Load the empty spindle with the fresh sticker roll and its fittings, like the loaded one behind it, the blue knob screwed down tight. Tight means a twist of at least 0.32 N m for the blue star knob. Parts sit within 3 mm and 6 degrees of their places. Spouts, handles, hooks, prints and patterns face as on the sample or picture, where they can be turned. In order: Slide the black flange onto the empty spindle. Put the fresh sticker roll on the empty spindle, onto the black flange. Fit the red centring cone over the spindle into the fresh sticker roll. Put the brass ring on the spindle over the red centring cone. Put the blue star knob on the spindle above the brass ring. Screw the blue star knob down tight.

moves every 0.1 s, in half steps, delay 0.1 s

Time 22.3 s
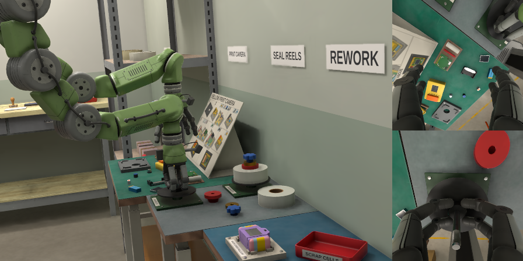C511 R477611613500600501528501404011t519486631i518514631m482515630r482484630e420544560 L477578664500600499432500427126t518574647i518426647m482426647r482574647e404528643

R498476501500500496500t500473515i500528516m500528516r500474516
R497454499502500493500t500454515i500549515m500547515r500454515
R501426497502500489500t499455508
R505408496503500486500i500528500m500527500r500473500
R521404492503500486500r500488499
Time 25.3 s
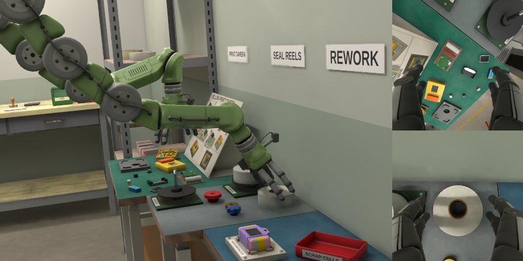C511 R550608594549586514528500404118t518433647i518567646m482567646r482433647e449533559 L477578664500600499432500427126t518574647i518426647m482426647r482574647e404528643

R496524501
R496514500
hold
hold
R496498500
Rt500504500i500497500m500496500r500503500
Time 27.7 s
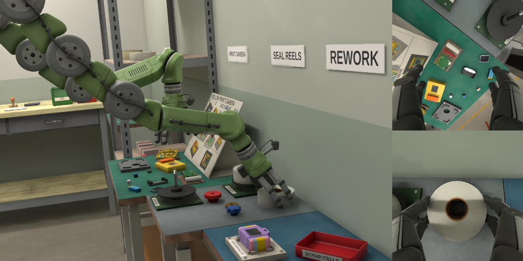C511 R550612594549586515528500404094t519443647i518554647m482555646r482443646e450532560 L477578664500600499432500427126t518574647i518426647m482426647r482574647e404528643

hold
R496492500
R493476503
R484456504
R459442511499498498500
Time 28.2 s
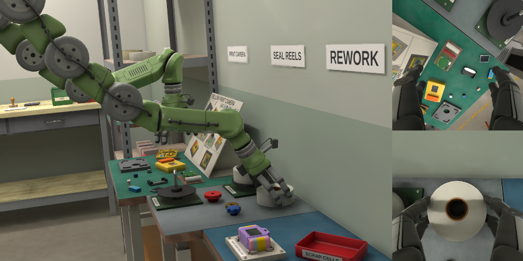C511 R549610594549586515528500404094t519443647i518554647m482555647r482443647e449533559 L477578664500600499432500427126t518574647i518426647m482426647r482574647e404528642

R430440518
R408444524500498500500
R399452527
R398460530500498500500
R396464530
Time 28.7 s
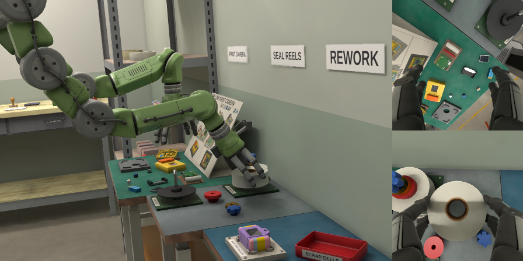C511 R530596599549586515529500404094t519443647i518554647m482555647r482443647e431542556 L477578664500600499432500427126t518574647i518426647m482426647r482574647e404528643

R395466528500498500500
R395466528e437520481
R395466528501498502500e444516481
R395466528e450510480
R395466528500498500500e454502479
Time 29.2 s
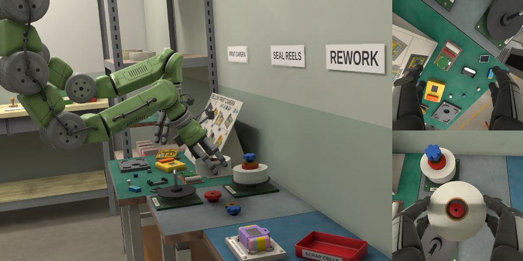C511 R501587607549586516531500405094t519443647i518554647m482555647r482443647e410548550 L477578664500600499432500427126t518574647i518426647m482426647r482574647e404529643

R395470528e459502477
R400476529500498500500e466500478
R409488525501498502500e473500480
R436506517e483502483
R465520509
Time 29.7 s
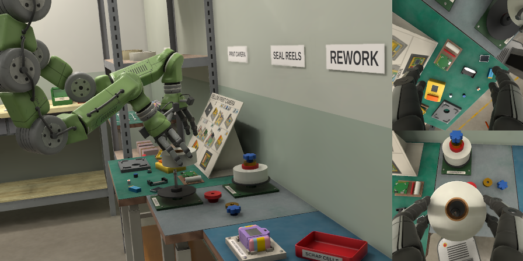C511 R479582613549586517532500405094t519443647i518554647m482555647r482443647e402548544 L477578664500600499432500427126t518574647i518426647m482426647r482574647e404528643

R486518503
R494508502500498500500
hold
hold
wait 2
R497498499
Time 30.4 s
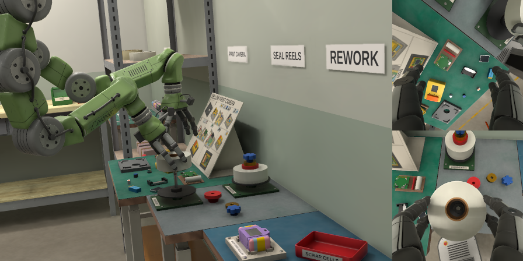C511 R476585614549586517533500405094t519443647i518554647m482555647r482443647e400548542 L477578664500600499432500427126t518574647i518426647m482426647r482574647e404528643

hold
R499500498
hold
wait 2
R497514499
R497532497
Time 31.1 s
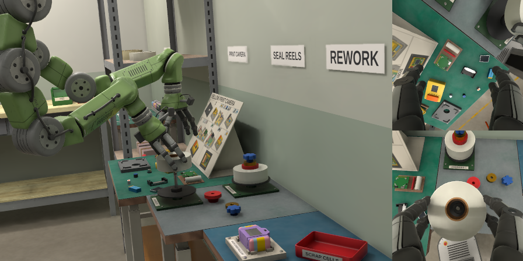C511 R476586613549586517533500405094t519443647i518554647m482555647r482443647e400549542 L477578664500600499432500427126t518574647i518426647m482426647r482574647e404528643

R497550497
R499556498
R497554499t499515501i501474499m501473499r501531499
R497546499i501474499m501473499r501531499
R497532499i501474499m501472499r501531499
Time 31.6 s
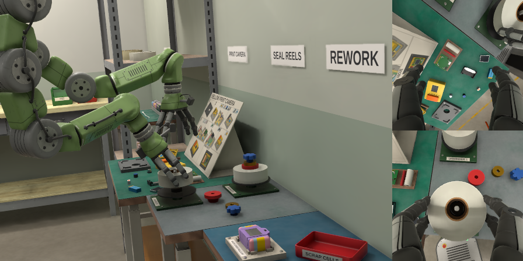C511 R476600613549586517533500405094t519443647i518554647m482555647r482443646e399550541 L477578664500600499432500427126t518574647i518426647m482426647r482574647e404528643

R497520499i501474499m501472499r501531499
R497512499i501474499m501472499r501531499
R497510499i501474499m501472499r501531499
R497506499i501474499m501472499r501531499
Ri501474499m501472499r501531499
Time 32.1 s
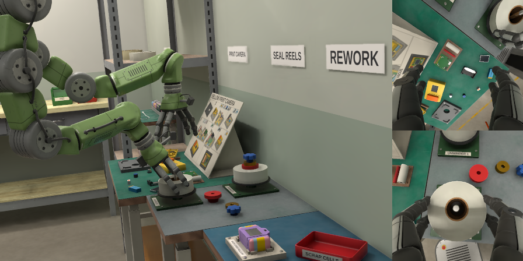C511 R476604613549586517533500405094t519443647i518554647m482555647r482443646e399550541 L477578664500600499432500427126t518574647i518426647m482426647r482574647e404528643

Ri501474499m501472499r501531499
Ri501474499m501472499r501531499
R498500501t499514501i501475499m501475499r501526500
Rt499510502i501481501m501479501r501522501
Rt499500503i501496504m501494504r501509504
Rt500490501i500507502m500506503r500497503
Rt500486499i500519499m500518500r500485500
Rt500489498m500517498
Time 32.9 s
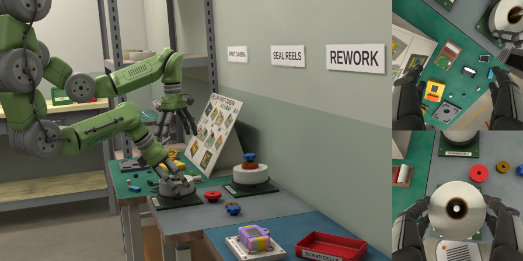C511 R476604613549586517533500405106t518436649i518558649m482559649r482440649e399550541 L477578664500600499432500427126t518574647i518426647m482426647r482574647e404528643

Rt500493498r500489497
Rt500495499i500504499r500496499
Rt500496499
R497494499t500499500
R497478499t500501500
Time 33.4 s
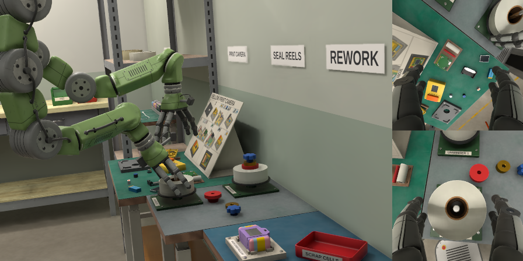C511 R476604613549586517533500405126t518425647i518574647m482573647r482426647e399550541 L477578664500600499432500427126t518574647i518426647m482426647r482574647e404528643

R497462499
R499444498
R500438500
R498456501
hold
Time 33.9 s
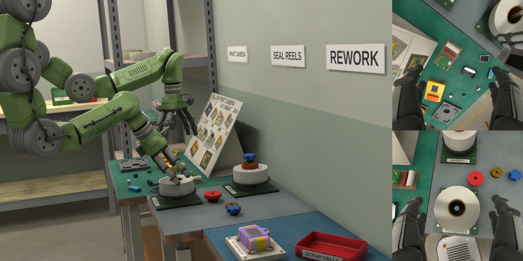C511 R476593613549586518533501406126t518426647i518574647m482573647r482426647e399549541 L477578664500600499432500427126t518574647i518426647m482426647r482574647e404528643

hold
hold
hold
R510488498498502507500t500503500i500497500m500498500r500503500
R526478495497506516500t500509500i500492500m500492500r500508500
R554486490496510525500t500512500i500489500m500489500r500511500
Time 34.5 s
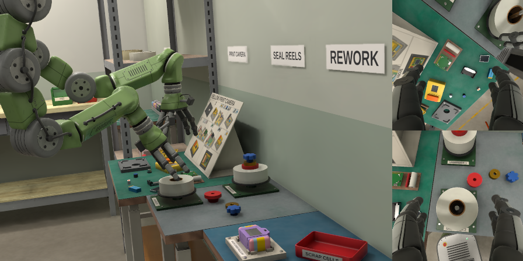C511 R477592613547587517532501405126t518427647i518573647m482573647r482427647e400549542 L477578664500600499432500427126t518574647i518426647m482426647r482574647e404528643

R579504483494512534500t500510499i500490499m500490499r500510499
R592520483492514537500t500507499i500490499m500490499r500510499
R592530483492516537500t500506500i500490500m500490500r500510500
R579546483490516536500t500506500i500488500m500489500r500512500
R565556486489514534500t500506500i500488500m500488500r500512500
